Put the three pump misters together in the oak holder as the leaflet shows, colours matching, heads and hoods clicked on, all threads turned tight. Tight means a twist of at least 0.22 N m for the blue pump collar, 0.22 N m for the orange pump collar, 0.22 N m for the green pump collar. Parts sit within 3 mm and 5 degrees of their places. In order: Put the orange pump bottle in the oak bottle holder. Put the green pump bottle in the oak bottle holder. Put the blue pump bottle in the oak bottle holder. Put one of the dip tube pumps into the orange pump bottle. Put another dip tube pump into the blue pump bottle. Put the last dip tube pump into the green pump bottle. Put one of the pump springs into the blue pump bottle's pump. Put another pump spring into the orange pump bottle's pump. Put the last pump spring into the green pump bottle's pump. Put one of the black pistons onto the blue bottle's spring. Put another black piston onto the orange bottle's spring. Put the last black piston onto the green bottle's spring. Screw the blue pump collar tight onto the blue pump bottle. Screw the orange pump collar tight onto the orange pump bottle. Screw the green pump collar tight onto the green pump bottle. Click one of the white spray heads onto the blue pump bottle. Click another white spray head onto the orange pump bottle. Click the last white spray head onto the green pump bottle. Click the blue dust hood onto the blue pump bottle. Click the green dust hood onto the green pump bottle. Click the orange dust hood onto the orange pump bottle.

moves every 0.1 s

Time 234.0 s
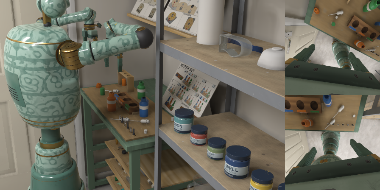C520 R462636717499600500562500421110e500582656 L418634820500600501562501421110e347594819

hold
L502501496500501500500
L507503491500503500500
L514506483500506500500
L522510474499510500500
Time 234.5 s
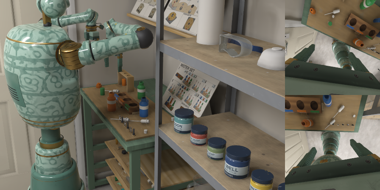C520 R462636717499600500562500421110e500582656 L422636814500600500556500417110e350595819

R500499499 L528513468499513500500
L531515464500514499500
L531515462500514499500
L531515462500514500500
L531515463500514500500e539513489
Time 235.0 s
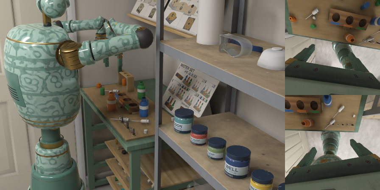C520 R462636717500600500562500421110e500582656 L440645794499600500532500405110e370599816

L532515463500514499500e540515486
L532515463500514499500e538514484
L532515463500514499500e537515481
L532515463500514499500
L532515463500514499500
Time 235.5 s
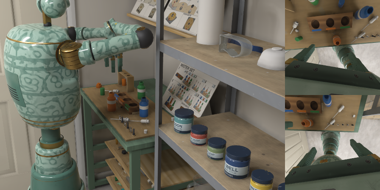C520 R462636717500600500562500421110e500581656 L458653774499600500506500400110e391607806

L532515463500514499500
L531515464500514499500
L527513468500512499500
L523510474500510499500
R499500500 L517507481500507499500
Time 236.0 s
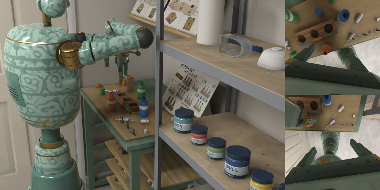C520 R462636717499600500562500421110e500582656 L473661756499600500483499401110e408612790

L511505487500505499500
L506503493e505507492
hold
L500500500
hold
hold
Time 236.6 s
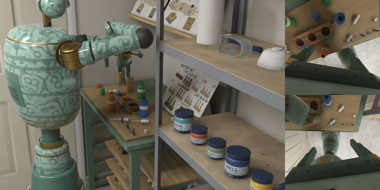C520 R462636717499600500562500421110e500582656 L475662754500600499480499402110e411614786

B501504503
B502514512
B504526524
B506537535
B506547544
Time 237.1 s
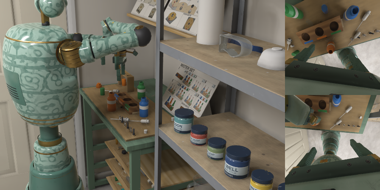C520 R455636731499600500567501426110e496582673 L465662769500600500487500401110e399614798

B507554550
B507557552
B507558553
B507555550
B507548544
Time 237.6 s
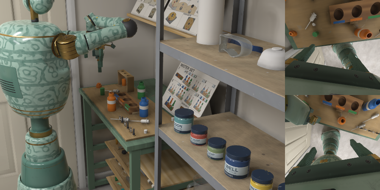C520 R426636772499600500580500440110e479582722 L430662811500600499506499400110e359614825

B506539536
B504527525
B502514513
hold
hold
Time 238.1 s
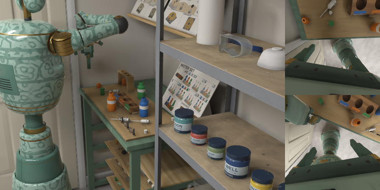C520 R413636786500600500585500447110e470582741 L413662825500600499514499401110e342614834

hold
hold
hold
hold
hold
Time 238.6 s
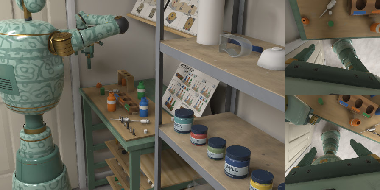C520 R413636786499600500585500447110e470582741 L413662825500600499514499401110e342614834

hold
hold
L500500500
L504499502
L510499505
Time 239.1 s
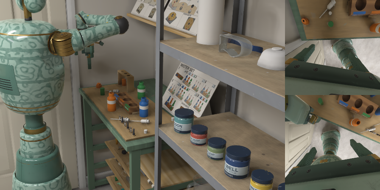C520 R413636785499600500585500447110e470582741 L414662825500600499514499401110e343614833

L519499510501500500500
L525499514
L526499515
L522499513501500499500
L515499508
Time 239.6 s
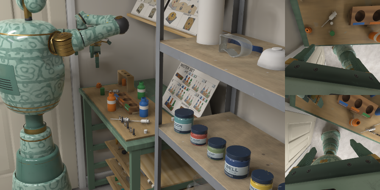C520 R414636785499600500585500447110e470582741 L426662832499600499514499401110e355612824

L509499505
L505499503
hold
L500499500
hold
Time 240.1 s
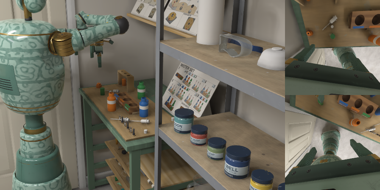C520 R414636785499600500585500447110e470582741 L429662833500600500514500401110e357611821

hold
hold
hold
R500503500
R500506500e500503500 L499499499e499504503
R500509500e500505500 Le499507505
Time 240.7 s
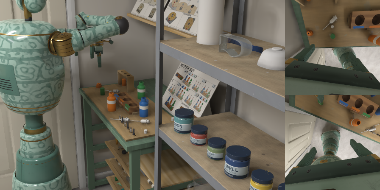C520 R414637786499600500585500447110e470582741 L428662833500600500514500401110e357612822

R500511500e501509501 L500499500e500507505
R500514500e501512502 Le500506505
R499516499e501514502 Le500508506
R499517499e502516502 Le500509506
R500519500e502518503 Le501509506
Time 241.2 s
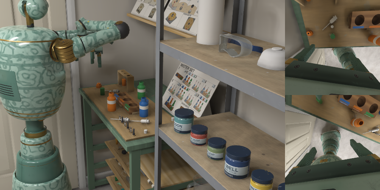C520 R414646786499600500585500447110e471590742 L429662833500600500514500401110e357616825

R500520500e502519503 L499498500e501509506
R500520499e503519503 L499499499e501509506
R500519499e502518503 Le501508506
R499519499e502519504 Le502508506
R499518500e502519504 Le502508506
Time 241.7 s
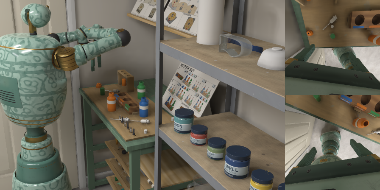C520 R414657785499600500585500447110e472600744 L429661833500600500514500401110e358621829

R500516500e502517504 L499500500e502507505
R500514499e502514503 Le501506504
R499512499e502511503 L500500499e502504503
R499510499e501509503 Le502504502
R500506500e500506502 L500501500
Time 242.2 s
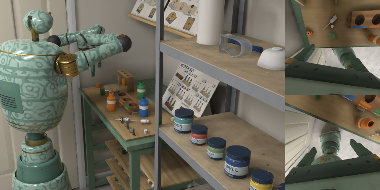C520 R414665785499600500585500447110e473608745 L429662833500600500514500401110e358624831

R500503500
R499501499
hold
hold
hold
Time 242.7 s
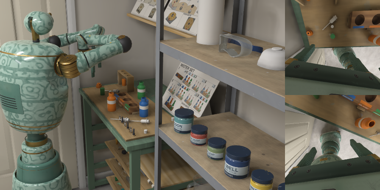C520 R413665785499600500585501447110e473608746 L429662833500600500514500401110e358625831

R506502497500502500464
R515504492500506499500
R527508486500510499500
R536512482500514500500
R543514479500516500500
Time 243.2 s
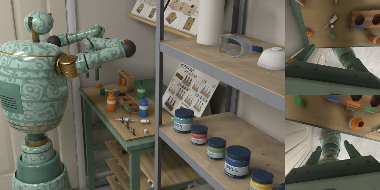C520 R427670779500600500574500433074e479612733 L429662833500600500514500401110e358625831

R545514478500517500500
R545514477500517500500
R544515478500517500500 L499499500
R537515482500514499500
R529515486499511499500
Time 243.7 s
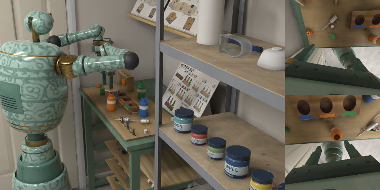C520 R450679767499600500551500414074e483621705 L429662833500600500514500401110e358625831

R518514492499507499500
R508511496500503499500
R503505499
hold
hold
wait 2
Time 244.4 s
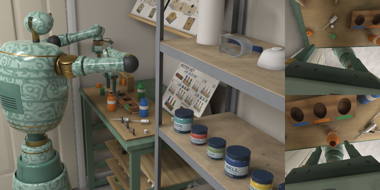C520 R454683766500600500547500412074e483623700 L429662833500600500514500401110e358625831

R499506499500501500500
R499514499
R500523500
R500529500
R500530499
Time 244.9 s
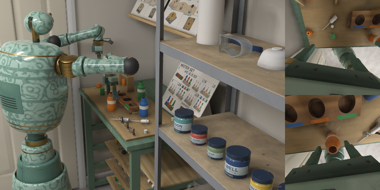C520 R454694766500600499546499411074e483627701 L429662833500600500514500401110e358625831

R499526499
R499517499501500501500
R500510499
R500504500
R499501500
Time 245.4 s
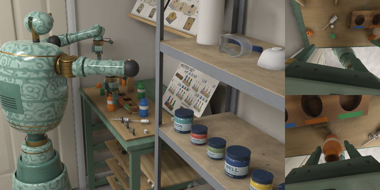C520 R454701765499600500546500411074e484630702 L429662833500600500514500401110e358625831

hold
hold
R500499500500500500472
hold
hold
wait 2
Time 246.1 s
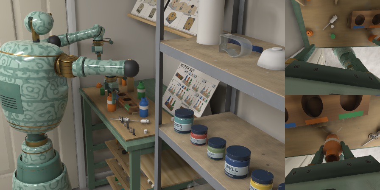C520 R454701765499600500546500411051e484630702 L429662833500600500514500401110e358625831

R499499499500500499494
hold
R500500500500500500500
R500500500
R500498500
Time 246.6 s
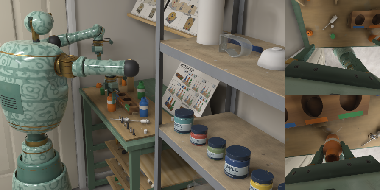C520 R454701765500600500546500411051e484630702 L429662833500600500514500401110e358625831

R500493500
R501485501
R506473504e499487500
R513464510
R523466519
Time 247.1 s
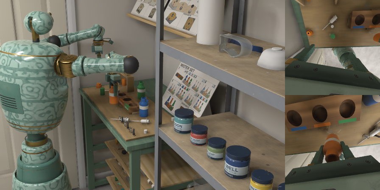C520 R458688769500600500546500411051e483625702 L428662833500600500514500401110e358625831

R532474527
R537483531
R536491530
R529503525
R521514518
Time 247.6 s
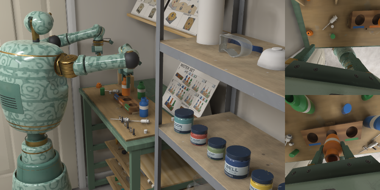C520 R476684784499600499546500411051e484622712 L429662833500600500514500401110e358625831

R512516509
R504513503
R500507500
hold
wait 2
R499500499
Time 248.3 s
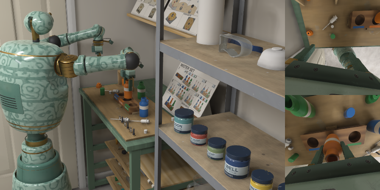C520 R478689785499600500546500411051e484624714 L429662833500600500514500401110e358625831

R497500498
R496500497
R496501497
R497502498
R498504499
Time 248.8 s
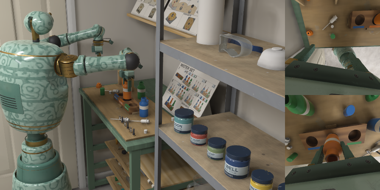C520 R477689784500600500547500411051e484624714 L429662833500600500514500401110e358625831

R499505500
R500504500
R500504499
R499504499
R499504500
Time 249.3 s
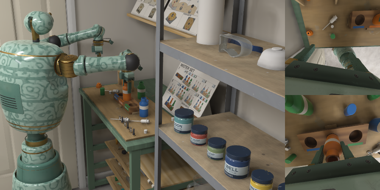C520 R477692784500600500546500411050e484625714 L429662833500600500514500401110e358625831

R499505500
R500505500
R500504499
R499504499
R499504500
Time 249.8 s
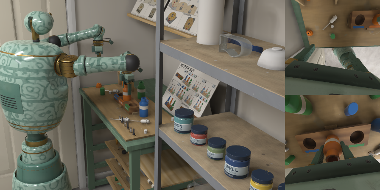C520 R477695784500600500546500411050e484626714 L429662833500600500514500401110e358625831

R499504500
R500504500
R500504500
R499504500
R499504499
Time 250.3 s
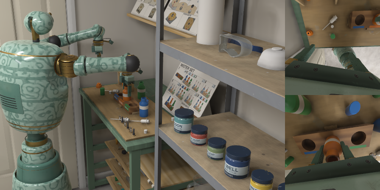C520 R477698784500600500546500411050e484627715 L429662833500600500514500401110e358625831

R499504499
R499504500
R499504500
R499499500
hold
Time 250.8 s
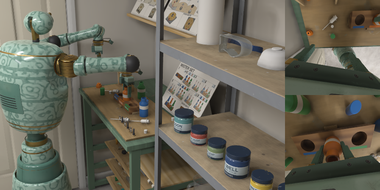C520 R477699784500600499546500411050e484628715 L429662833500600500514500401110e358625831

hold
hold
hold
hold
R500500499500500500516
hold
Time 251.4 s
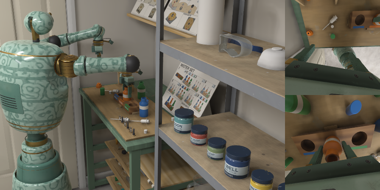C520 R477699784500600500546500411066e484628715 L429662834500600500514500401110e358625831

R499499500
hold
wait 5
R500499499
hold
hold
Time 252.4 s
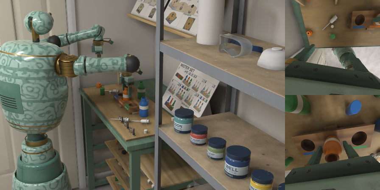C520 R477699784500600500546500411066e484628715 L429662833500600500514500401110e358625831

R499492499
R499482499
R500469499
R501459501500501500500
R508460512500508500500
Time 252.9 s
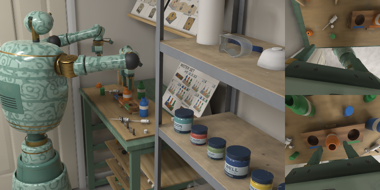C520 R477684785500600500544500410066e484623713 L429662833500600500514500401110e358625831

R516470524500516500508
R522485534500524500500
R526497541500528500500
R528502543500529499500
R528503542501529499500
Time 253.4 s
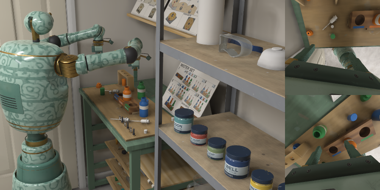C520 R491679805499600499498499400074e481620732 L429662834500600500514500401110e358625831

R524506536501526499500
R519509529501520499500
R512509519501512499500
R506509509501506499500
hold
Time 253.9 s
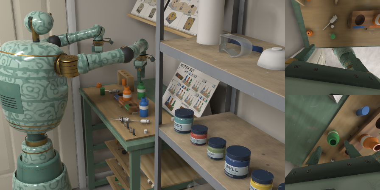C520 R498684816499600500471500404074e475624748 L429662834500600500514500401110e358625831

R500502500
hold
hold
R501505498
R502512496500501499500
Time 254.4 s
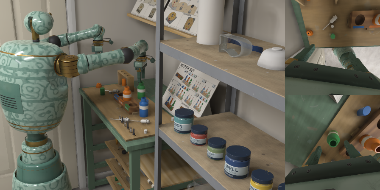C520 R498686816500600500471500404074e476625748 L429662834500600500514500401110e358625831

R501522497
R500530499500500500500
R500530500
R499525500
R499517500
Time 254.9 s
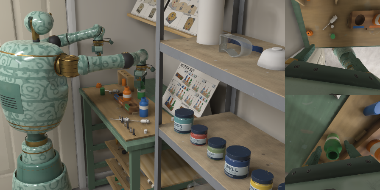C520 R499700815500600500470500404074e476632748 L429662834500600500514500401110e358625831

R499510500
R500504500
hold
hold
R499499499500500500472
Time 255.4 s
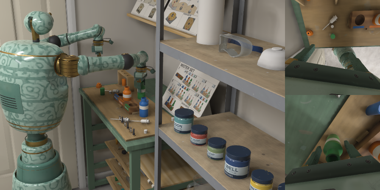C520 R499702815501600500470500404074e475634748 L429662834500600500514500401110e358625831

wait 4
R499499500500500500494
hold
hold
hold
R500493499
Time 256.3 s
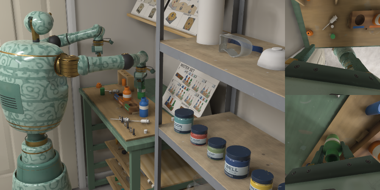C520 R499702815500600500470500404051e475634748 L429662834500600500514500401110e358625831

R499484496
R496475485
R494469473
R493468463500500501500
R491470457
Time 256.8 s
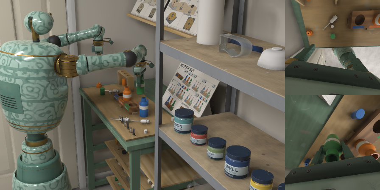C520 R497689805501600501471501404051e481626735 L429662833500600500514500401110e358625831

R490471456
R490470456
R490471455
R491474453
R490482451
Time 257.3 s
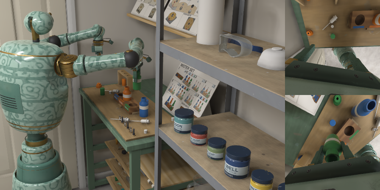C520 R492673781501600502471502404051e484620709 L429662834500600500514500401110e358625831

R489494451
R491514459
R493532470
R496537482
R498533492
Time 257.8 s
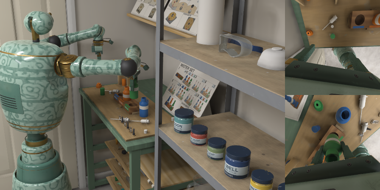C520 R488682762500600500470500404051e481626690 L429662833500600500514500401110e358625831

R499523497
R499514499
R499506499
hold
hold
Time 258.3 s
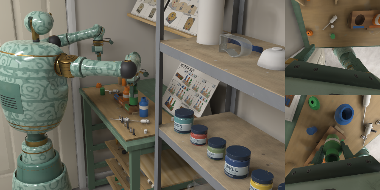C520 R487690761501600500471500404051e481628690 L429662833500600500514500401110e358625831

hold
R499500501
R497500503
R497501503500500501500
R498503502
R499504500
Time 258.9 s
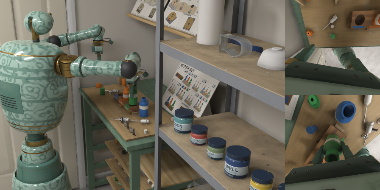C520 R487691762500600500470500404051e481628691 L429662833500600500514500401110e358625831

R499504499
R499504500
R499504500
R500504500
R500505500
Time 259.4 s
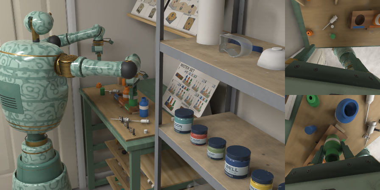C520 R486693762500600500471500404051e481629691 L429662833500600500514500401110e358625831

R500505500
R500504500
R499504500
R500504499
R500504499
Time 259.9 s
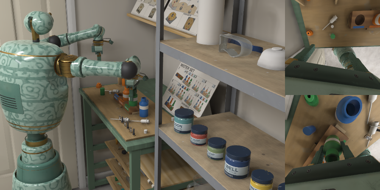C520 R486696762500600500471500404051e482629692 L429662833500600500514500401110e358625831

R499504500
R499504500
R500504500
R500505500
R499505500
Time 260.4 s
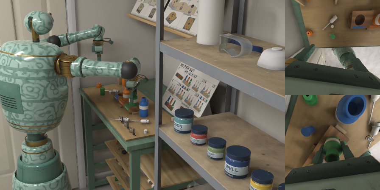C520 R486699762500600500471500404051e482630692 L429662833500600500514500401110e358625831

R500504499
R500499500
hold
hold
hold
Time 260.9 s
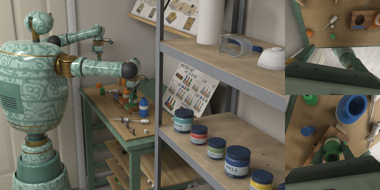C520 R486699762499600500471500404051e482630692 L429662833500600500514500401110e358625831

hold
hold
R500500499500500500515
hold
hold
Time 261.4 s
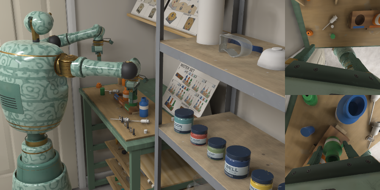C520 R486699762500600500471500404066e482630692 L429662833500600500514500401110e358625831

R499499500
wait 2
R500493500 L497499504
R500484499 L495499511
R499471499500500499500 L491500520
R500461498 L489500526
